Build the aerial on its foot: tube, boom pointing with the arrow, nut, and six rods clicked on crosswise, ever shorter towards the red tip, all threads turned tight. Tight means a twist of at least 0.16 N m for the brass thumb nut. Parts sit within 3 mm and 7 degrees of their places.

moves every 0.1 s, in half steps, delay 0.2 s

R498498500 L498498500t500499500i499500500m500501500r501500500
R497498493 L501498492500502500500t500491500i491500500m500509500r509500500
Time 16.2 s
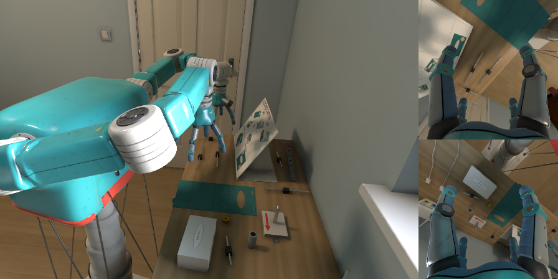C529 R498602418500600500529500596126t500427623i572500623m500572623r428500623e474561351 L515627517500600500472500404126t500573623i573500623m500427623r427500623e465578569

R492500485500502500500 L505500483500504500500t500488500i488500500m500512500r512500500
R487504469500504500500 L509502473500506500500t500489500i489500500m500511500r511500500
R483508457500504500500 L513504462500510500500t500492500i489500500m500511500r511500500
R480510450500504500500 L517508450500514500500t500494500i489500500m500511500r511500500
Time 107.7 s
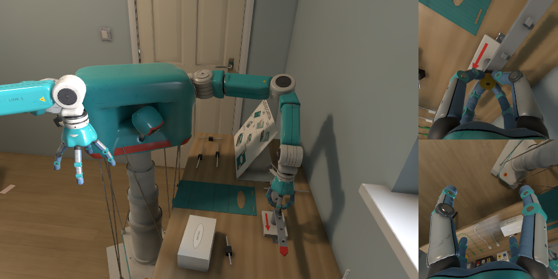C529 R418615406500600500598500519126t500427623i572500623m500572623r428500623e348570394 L572671434500600500536500593020t500516622i517500622m500483622r484500623e574584498

L498496502500580502500t500502500i502500500m500498500r498500500
L498496502500600502500t500503500i503500500m500497500r497500500
L500496502500608500500t500503500i504500500m500496500r497500500e499498496
L500498502500610500500t500505500i504500500m500495500r495500499
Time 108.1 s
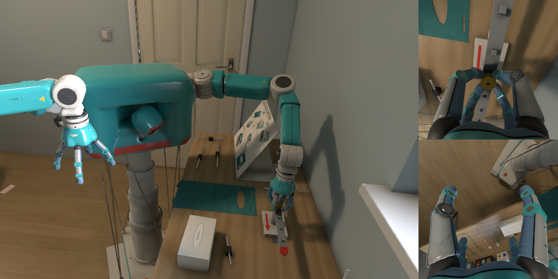C529 R418614406500600500598500519126t500427623i572500623m500572623r428500623e348570394 L572671434500600500573500569025t500519623i519500623m500481623r481500623e575585498

L500496502500610500500i504500500
L500498502500610500500r497500500
L500498502500610500500
L500498502500612502500
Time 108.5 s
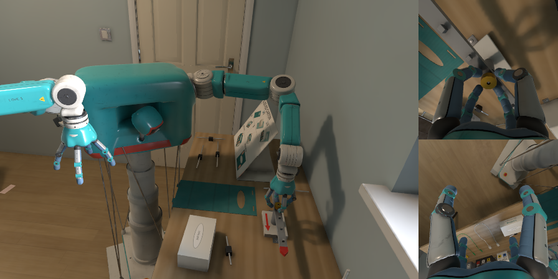C529 R418615406500600500598500519126t500427623i572500623m500572623r428500623e348570394 L572671434500600500600500492035t500524623i523500623m500476623r476500623e575585498

L500496502500612502500
L500496502498612500500e500500500
L500498502498610500500
L500498500500610502500
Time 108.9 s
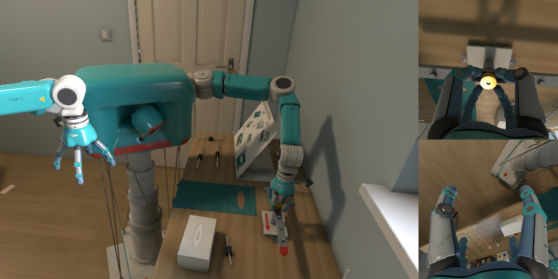C529 R418614406500600500598500519126t500427623i572500623m500572623r428500623e348570394 L572671434500600500560500420036t500525623i525500623m500476623r475500623e575586499

L500498502500610502500
L498496502500612500500
L500496502500612500500e502500500
L500498500500610500500
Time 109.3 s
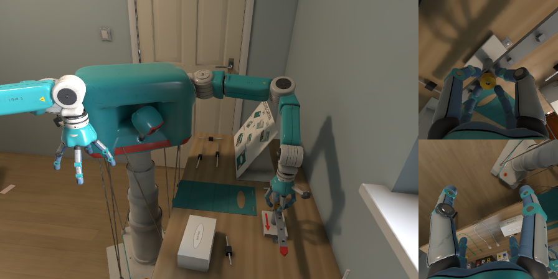C529 R418615406500600500598500519126t500427623i572500623m500572623r428500623e348570394 L572671434500600500481500402036t500525623i525500623m500476623r475500623e575587499

L500498500498610502500
L500498502500612502500
L500496502500612500500e502494500
L498496502500610500500
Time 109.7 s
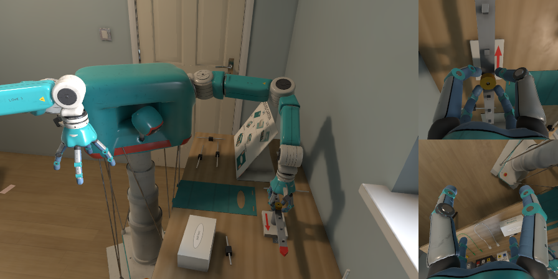C529 R418614406500600500598500519126t500427623i572500623m500572623r428500623e348570394 L572671434500600500414500449036t500525623i525500623m500476623r475500623e575588499

L498496500500610502500
L500498502500610502500
L500498502498612500500
L500498502498610500500
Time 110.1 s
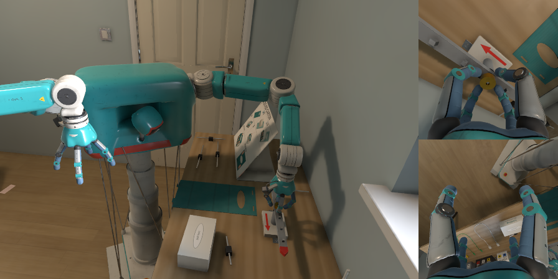C529 R418614406500600500598500519126t500427623i572500623m500572623r428500623e348570394 L572671434500600500405500530036t500525623i525500623m500476623r475500623e575587499

L500498502500610502500
L500496500500610500500e500498500
L500496500500602500500
L498496502500564500500
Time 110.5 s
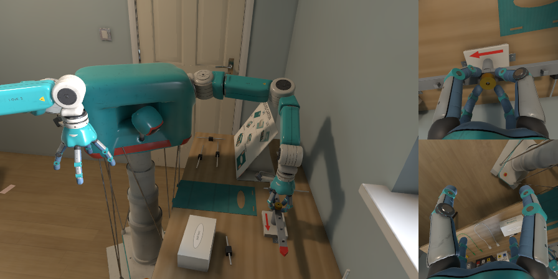C529 R418615406500600500598500519126t500427623i572500623m500572623r428500623e348570394 L572671434500600500459500591036t500525623i525500623m500476623r475500623e575589500

L498498502500522500500
L500498502500504500500
hold
hold
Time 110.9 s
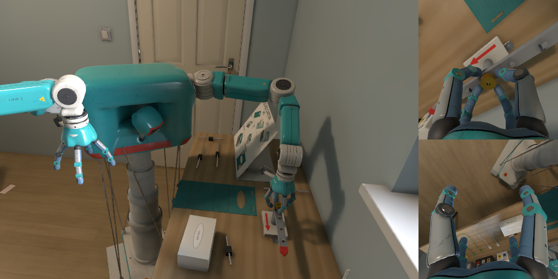C529 R418614406500600500598500519126t500427623i572500623m500572623r428500623e348571394 L572671434500600500497500600036t500525623i525500623m500476623r475500623e575588500

L500496502500492500500t500497500i497500500m500504500r504500500
L500496502500486500500t500496500i496500500r505500500
L500498500500484500500m500504500r505500500
L500498500500480500500t500496500i496500500m500505500r505500500
L500498502500458500500t500496500i496500500r505500500
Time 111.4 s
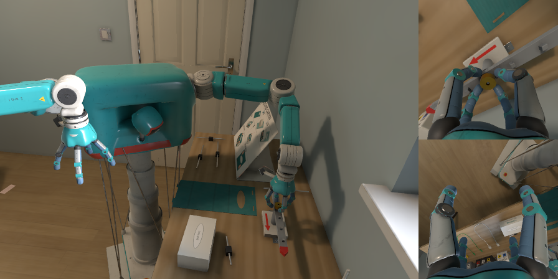C529 R418614406500600500598500519126t500427623i572500623m500572623r428500623e348571394 L572671434500600500492500600031t500523623i523500623m500478623r478500623e575588500

L500496502500432500500i496500500m500505500r505500500
L498496502500410500500i496500501m500501500r500500499
L498498502500396498500t500497499i496500498m500506497r506500497e499490494
L500498502500390498500t500492496i488500494m500514493r515500493
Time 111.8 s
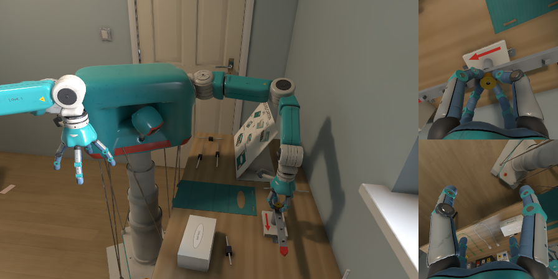C529 R418614406500600500598500519126t500427623i572500623m500572623r428500623e348571394 L572671434500600500460500592024t500519623i519500623m500481624r482500624e575589500

L500498502500388500500t500488494i483500490m500519490r520500490
L500496502500390500500t500491495i487500493m500515492r516500492
L498496502500390498500t500492496m500515493r515500493
L498496502500388498500m500514493
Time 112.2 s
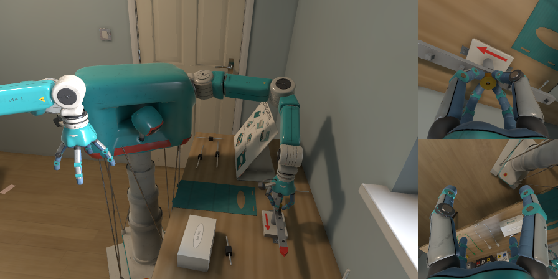C529 R418615406500600500598500519126t500427623i572500623m500572623r428500623e348570394 L572671434500600500406500534022t500517622i517500622m500483623r483500623e575587500

L498494502500388500500
L500496502500390500500t500491496i486500493m500515492r516500492
L500496502500390498500t500490495i484500492m500517491r518500491e500494498
L500494502500388498500t500491496i486500493m500515492r516500492
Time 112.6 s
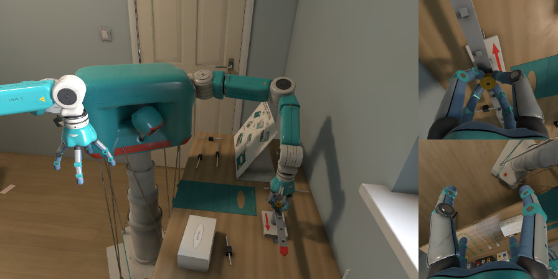C529 R418615406500600500598500519126t500427623i572500623m500572623r428500623e348570394 L572671434500600500412500453022t500517622i518500622m500483623r483500623e575588499

L500496502500388500500t500492496i487500494m500514493r514500493
L500496502500390500500
Re502500500 L500494502500390498500e498492498
L500496502500388498500
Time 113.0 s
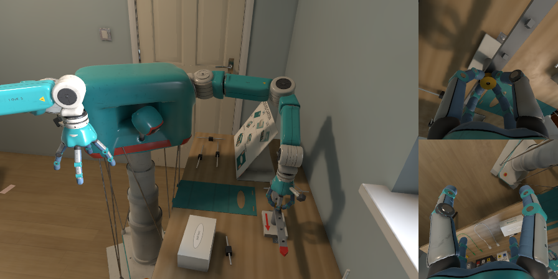C529 R418614406500600500598500519126t500427623i572500623m500572623r428500623e348570394 L572671434500600500477500403021t500517622i518500622m500483623r483500623e575587499

L500496502500388498500
L500494502500390498500
L500494502500390500500
L500496502500388500500e498494498
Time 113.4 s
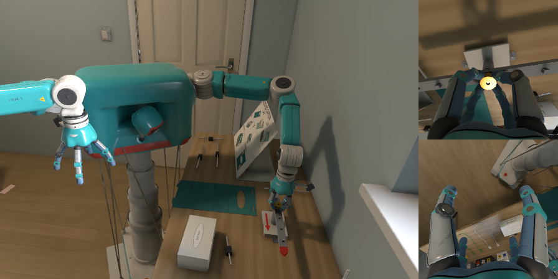C529 R418615406500600500598500519126t500427623i572500623m500572623r428500623e348570394 L572671434500600500557500418022t500518622i518500622m500483623r483500623e575586499

L500496502500388498500
L500494502500390498500
L500494502500388500500
L500494502500388500500
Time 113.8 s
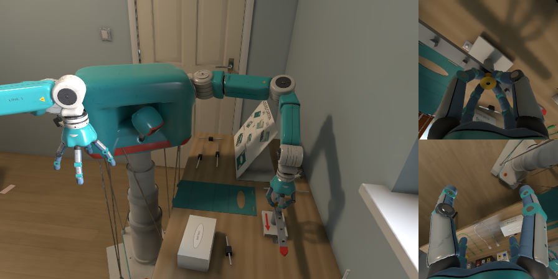C529 R418615406500600500598500519126t500427623i572500623m500572623r428500623e348571394 L572671434500600500599500488022t500518622i518500622m500483623r483500623e575585499

L500494502500390500500e498490498
L500496502500390500500
L498496502500396500500t500490495i485500492m500516492r517500491
L498494502500434500500t500492496i487500493m500514493r515500493
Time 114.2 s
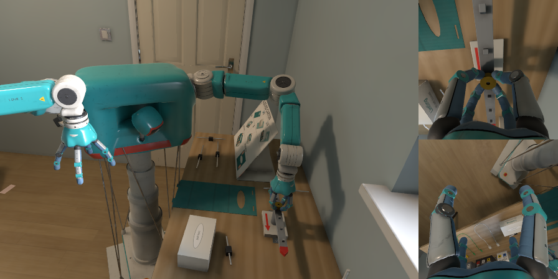C529 R418614406500600500598500519126t500427623i572500623m500572623r428500623e348570394 L572671434500600500575500566022t500517622i518500622m500483623r483500623e575584498

hold
hold
hold
L500496502500500500500
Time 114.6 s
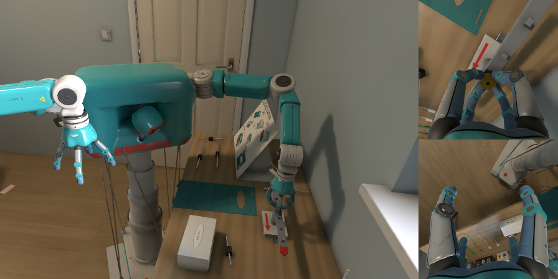C529 R418615406500600500598500519126t500427623i572500623m500572623r428500623e348570394 L572671434500600500534500594022t500518622i518500622m500483623r483500623e574584498

Lt500494497i490500495m500511495r511500495
L498494502500506500500t500498500i496500499m500504499r504500499
L498494502500518500500t500501500i501500500m500499500r499500500
L500496502500550500500t500502500i502500500m500498500r498500500
L500496502500580500500t500503499i503500499m500497499r497500499
L500498502500598500500t500504500i504500500m500496500r496500500
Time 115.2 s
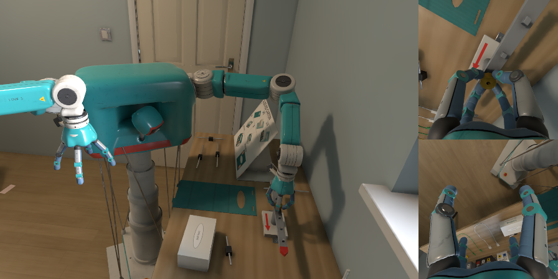C529 R418614406500600500598500519126t500427623i572500623m500572623r428500623e348570394 L572671434500600500540500592024t500519623i519500623m500482623r482500624e574584498

L500498502500608500500t500503500m500497500r497500500
L500498502500610500500t500501500m500497500r497500500e500498502
L500498502500610502500t500501500i502500500r497500500
L498496502500610502500m500498500
